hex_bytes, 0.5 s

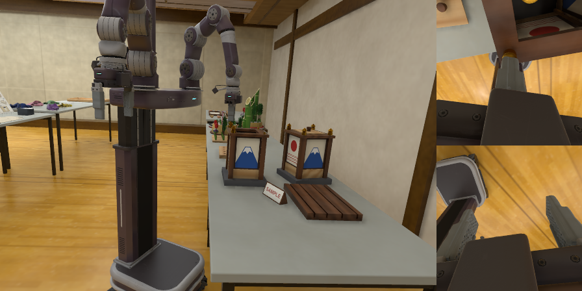R -293 94 772, 0 100 0, -45 0 -89, 94. L 72 155 1314, 1 100 -1, -33 0 -94, 0. Base. Camera 443, 1 22 98, 100 -5 0

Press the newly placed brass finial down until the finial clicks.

7F87FE7FD8008008000007F97F883B8028077FFFEE800800800
